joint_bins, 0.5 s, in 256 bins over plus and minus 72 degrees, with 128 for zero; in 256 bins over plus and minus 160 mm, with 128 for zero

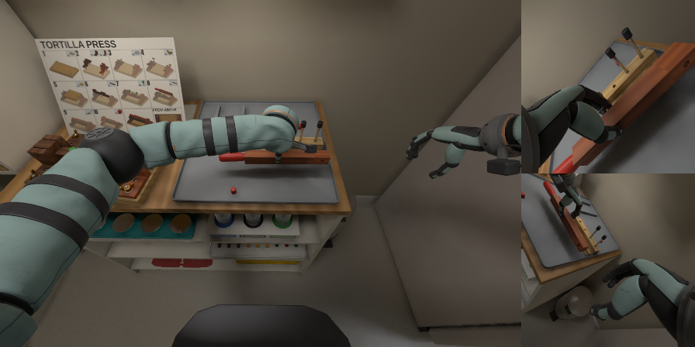R joints 38 110 -32 127 104 -49 36, 429 -340 176, 0 0 -100, 94 34 0, 42, tips 13 12 104, 20 67 106, 6 67 105. L joints 84 23 -72 86 71 -97 111, 554 -43 66, 0 -1 -100, -100 1 0, 24, tips 13 -21 104, 20 -58 105, 4 -58 105. Torso joints 240. Base. Camera 142 -2 508, 61 1 -79, 1 -100 0

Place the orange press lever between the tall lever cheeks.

128 128 128 128 128 129 127 135 128 128 128 128 128 128 128 128 128 131 164 138 156 147 125 117 30 128 128 128 128 128 128 128 128 128 128 128 128 128
